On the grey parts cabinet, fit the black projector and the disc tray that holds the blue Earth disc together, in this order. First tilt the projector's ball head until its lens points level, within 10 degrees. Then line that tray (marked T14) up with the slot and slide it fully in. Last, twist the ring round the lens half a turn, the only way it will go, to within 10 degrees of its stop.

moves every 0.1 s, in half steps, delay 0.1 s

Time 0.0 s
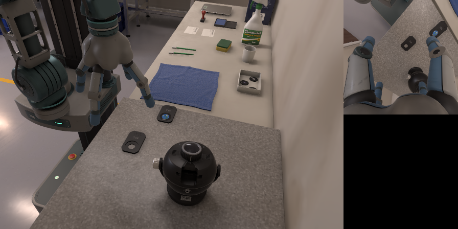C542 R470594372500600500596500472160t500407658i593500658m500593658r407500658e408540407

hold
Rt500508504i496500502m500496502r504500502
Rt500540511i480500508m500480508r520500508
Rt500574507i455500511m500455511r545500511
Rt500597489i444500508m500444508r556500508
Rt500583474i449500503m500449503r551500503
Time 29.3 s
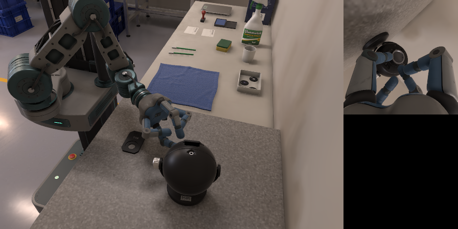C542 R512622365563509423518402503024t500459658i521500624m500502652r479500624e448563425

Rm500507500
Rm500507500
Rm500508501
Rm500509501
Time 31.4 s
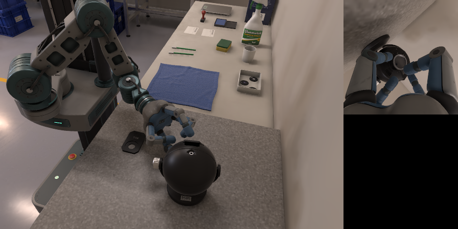C542 R516626360563509423518402503063t500459658i521500624m500541657r479500624e452566422

R512504483
R509502488
hold
R502498499
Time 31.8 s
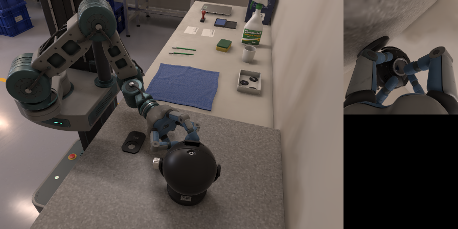C542 R518627357563509423518402503063t500459658i521500624m500541657r479500624e454567420

hold
R500500500
Rt500510500m500490500
hold
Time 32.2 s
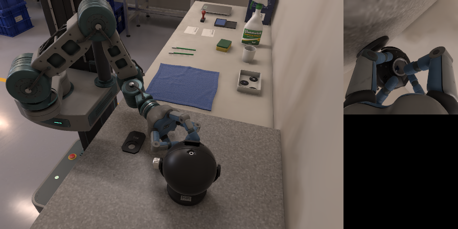C542 R518627357563509423518402503059t500461658i521500624m500540657r479500624e454567420

Rm500491500
Rt500506499
Rt500507499m500497500
Rt500509498m500496500
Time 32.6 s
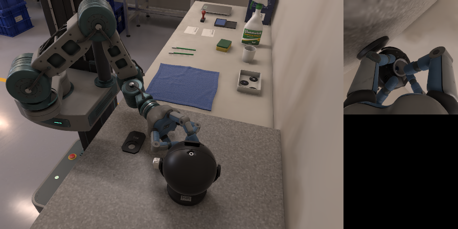C542 R518627357563509423518402503045t500468658i521500624m500533658r479500624e454567420

Rt500509498m500493499
Rt500508497m500490498
Rt500506497m500486496
Rt500505497m500483494
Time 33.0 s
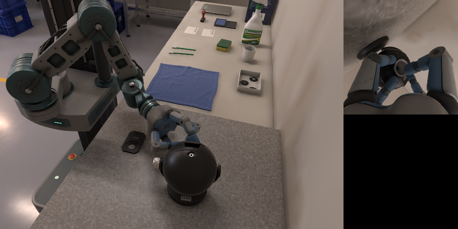C542 R518627357563509423518402503044t500471658i521500624m500534659r479500624e454567420

Rt500504497
hold
hold
R500500500501502507500
R500500500501502517500
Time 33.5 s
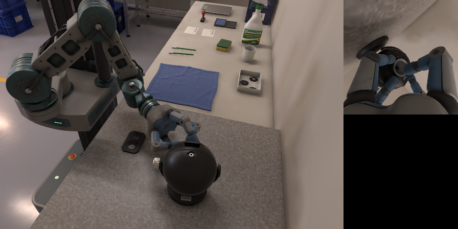C542 R518626357563509423518402503044t500469657i521500624m500532658r479500624e454567420

R500498500504502528500
R500496500506502533500
R500496500507502538500
R500496500505502539500
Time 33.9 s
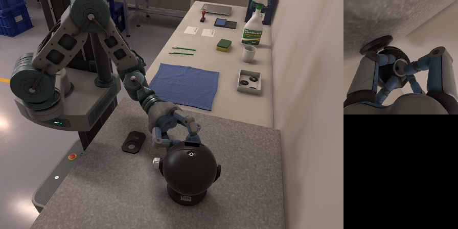C542 R518626357559524423538408500044t500468657i521500624m500531658r479500624e448556417

R500496500507502538500
R502496499507502538500
R503496500507502538500
R503496500505502536500
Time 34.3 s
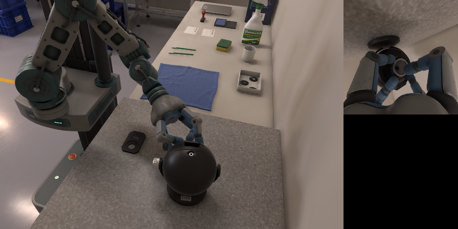C542 R518626357550540423560420497044t500468657i521500624m500531658r479500624e444551414

R503496500505502536500
R503498500505502539500
R503498500505502539500
R503498500505504536500
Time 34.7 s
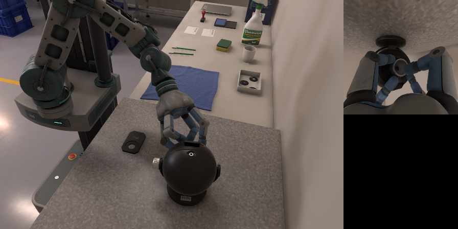C542 R519626357535555424580440494044t500468657i521500624m500531658r479500624e445549414

R504498499505504536500
R504498499504502538500
R504498499504502538500
R504498499505504536500
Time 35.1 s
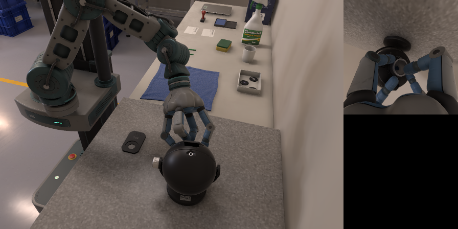C542 R519626357515566426594468491044t500468657i521500624m500530658r479500624e455552415

R504498499505504536500
R503498498504502538500
R503500498502502539500
R504500499503502536500
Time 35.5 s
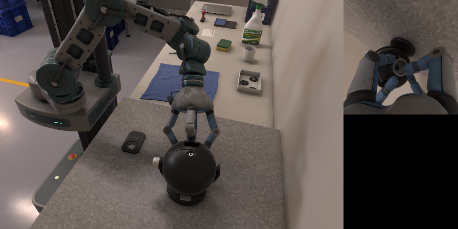C542 R519626357497570429599492488044t500467657i521500624m500530658r479500624e464556418

R503500500502502529500
R501500502502502522500
hold
hold
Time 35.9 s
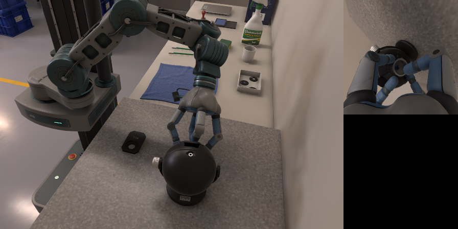C542 R520626357480569431598516487044t500467657i521500624m500530658r479500624e478564422

hold
Rt500493500m500509499
Rt500489500m500507498
Rt500487500m500507498
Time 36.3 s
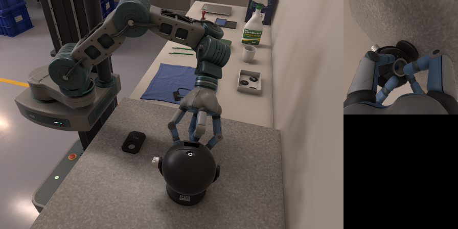C542 R520626357480569430598516487046t500466657i521500624m500531658r479500624e478564422

Rt500495500m500509500
Rt500501500m500505501
Rt500504500
hold
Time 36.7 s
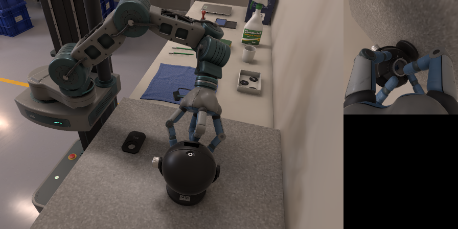C542 R520626357480569430598516487065t500457657i521500624m500541657r479500624e478564422

hold
hold
R499498498497498487500e473472501
R497498500495498471500
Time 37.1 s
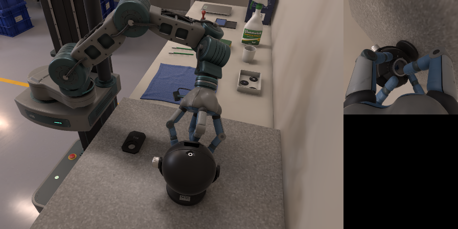C542 R520626357482569430598512487063t500459657i521500624m500541657r479500624e476562422

R491498502493498452500
R492500499492496438500
R490502500493494432500
R490502503493494429500
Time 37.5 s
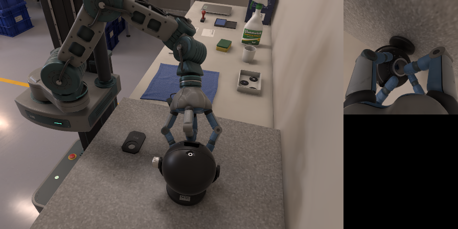C542 R519626357508566426597477489063t500459657i521500624m500541657r479500624e461553419

R492504503495494428500
R493506501493496429500
R493506501491496431500
R496506501491496431500
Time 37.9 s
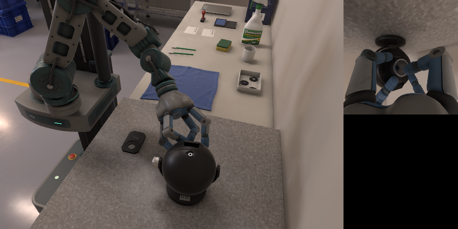C542 R518626357544545423568426496063t500459657i521500624m500541657r479500624e446548416

R494506499491496431500
R497506500491496433500e567572527
R500504503493494445500
R498502501494496459500e534574514
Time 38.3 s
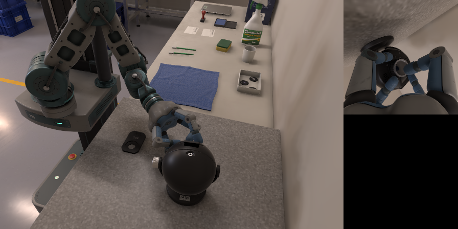C542 R518627357560519423531405500063t500459657i521500624m500541657r479500624e455556419

R500502500496498478500
hold
hold
hold
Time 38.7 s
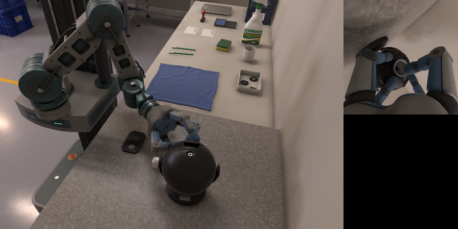C542 R518627357564509423518402503063t500459657i521500624m500541657r479500624e459566421

Rt500510501m500491501
hold
Rt500508500m500491500
hold
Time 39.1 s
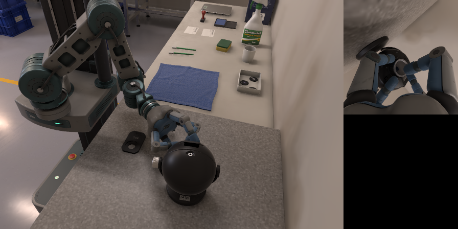C542 R518627357563509423518402503048t500468658i521500624m500534658r479500624e459566421

Rt500503499m500495499
Rt500504499m500492499
Rt500505499m500490498
Rt500506499m500488497
Rm500487495
Rt500507498m500486495
R500500500
hold
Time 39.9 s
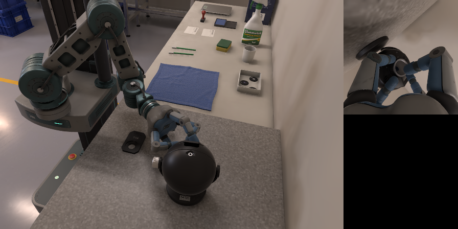C542 R518627357563509423518402503044t500469658i521500624m500532658r479500624e459566421

hold
R500498500501502507500
R500498500502502516500
R500496500505502526500
R500496500506502533500
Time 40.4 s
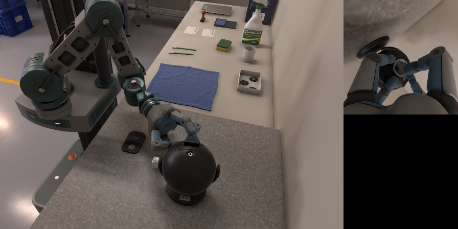C542 R518626357562513423523403502044t500469658i521500624m500532658r479500624e458563421

R500496500504502538500
R502496499505502539500
R503496500507502538500
R503496500507500538500
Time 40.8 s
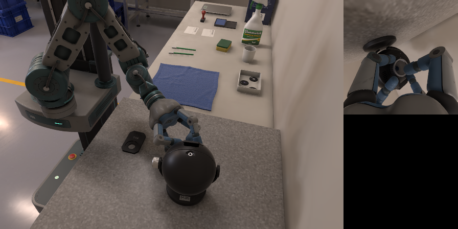C542 R518626357554534423551414498044t500468658i521500624m500531658r479500624e448550417

R503496500504500538500t500502499m500498499
R503496500504502538500t500503498m500498498
R503496500507502538500t500504497m500497497
R503496500507502538500t500505496m500495497
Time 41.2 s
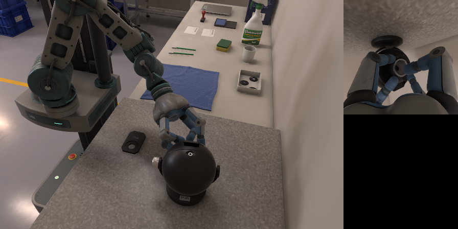C542 R518626357543548423571429495045t500468658i521500624m500533658r479500624e445548415

R503496500504502538500t500506497m500493497
R506496501504502538500t500506498m500490497
R504496499504502538500
R504496499504502538500
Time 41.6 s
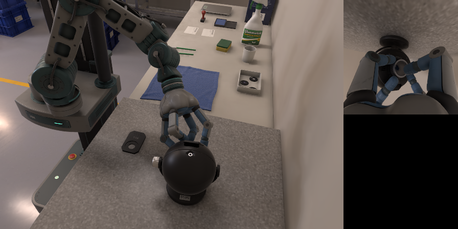C542 R519626357526561425587452492045t500469656i521500624m500533657r479500624e448548415

R503498500504502538500t500501502m500497501
R503498500505502536500t500501503m500496501
R504500499504504538500t500502503m500494501
R505500496504504538500t500504501m500492499
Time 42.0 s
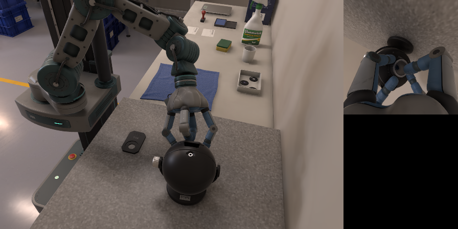C542 R519625357508568427597478490046t500468658i521500624m500533658r479500624e458551417

R506502498504502538500t500506498m500491497
R503500498503502536500t500508495m500492496
R504500499501500530500
R503500500502500522500
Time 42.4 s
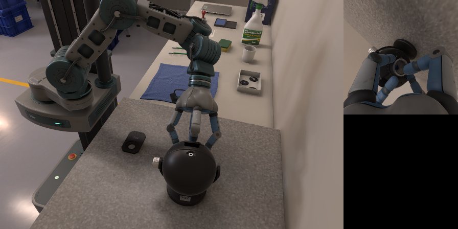C542 R520626357485570430599509487044t500469659i521500624m500532659r479500624e475562422

hold
hold
R498500501498500501500
hold
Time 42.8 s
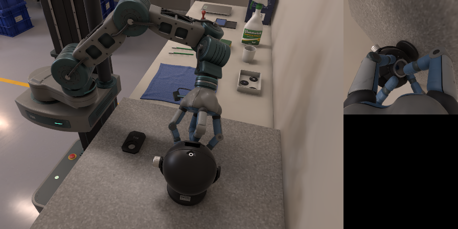C542 R520626357480569430598516488044t500470657i521500624m500533659r479500624e478564423

hold
Rt500488500m500508500
Rt500484499m500510500
Rt500485498m500510500
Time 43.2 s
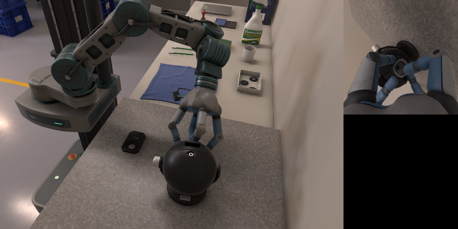C542 R520626357480569430598516488052t500464657i521500624m500535658r479500624e479564423

Rt500493500
Rt500502501m500501499
Rt500505501m500499499
Rm500498499
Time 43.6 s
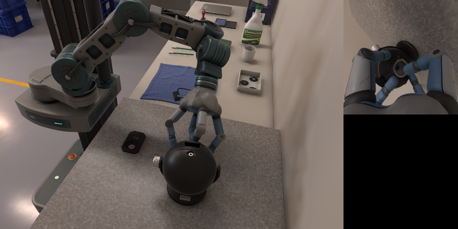C542 R520626357480569430598516488070t500454657i521500624m500543658r479500624e479564423

hold
hold
R501496507e502492509
R502494519e504490518
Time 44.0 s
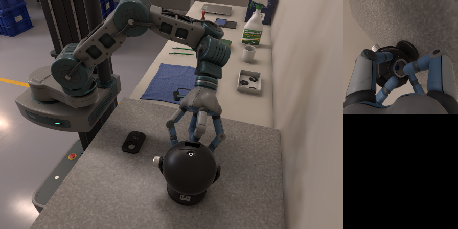C542 R520626357480569430598516487064t500459657i521500624m500541657r479500624e479564423

R506492533
R504490538499500496500
R497492535492494481500
R489496534487488464500
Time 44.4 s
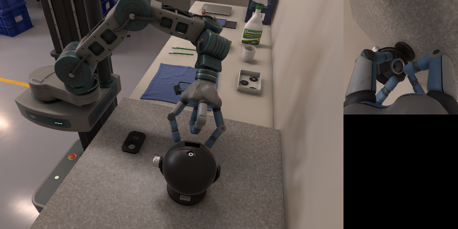C542 R521624365485568428599510489064t500459657i521500624m500541657r479500624e475559427

R479498532485484451500
R476502534484480444500
R474506535484480441500
R474506535486480443500
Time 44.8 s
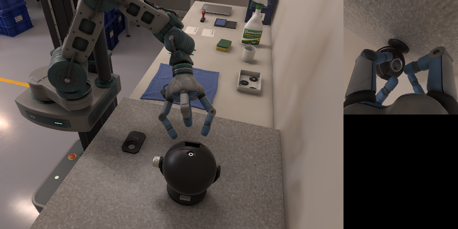C542 R518624371516559421597476502063t500459657i521500624m500541657r479500624e457549427

R477508533484480444500
R476506531483482442500e489514529
R480504526485484451500e504528535
R485504519489486463500e510534535
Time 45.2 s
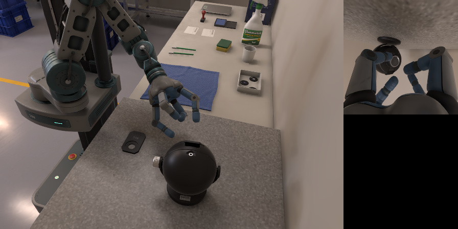C542 R513624378548535420577439520063t500459657i521500624m500541657r479500624e448547430

R493502513493492478500e507526525
Re504512512
hold
hold
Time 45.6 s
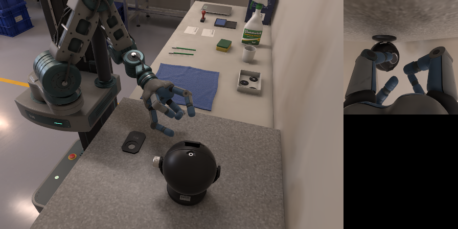C542 R512624380557525421567430526063t500459657i521500624m500541657r479500624e450553435

hold
hold
hold
hold
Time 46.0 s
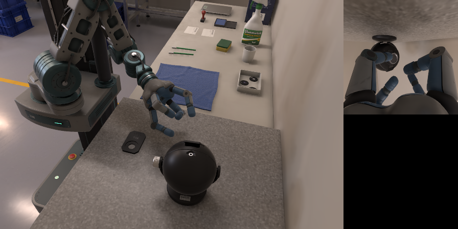C542 R512624380556525421567431526063t500459657i521500624m500541657r479500624e450553435

hold
hold
hold
hold
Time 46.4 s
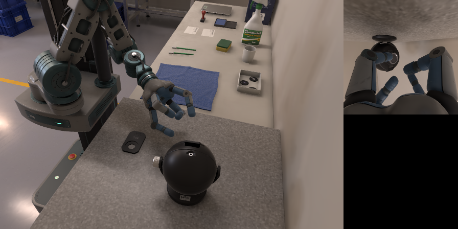C542 R512624380556525421567431526063t500459657i521500624m500541657r479500624e450553435

done
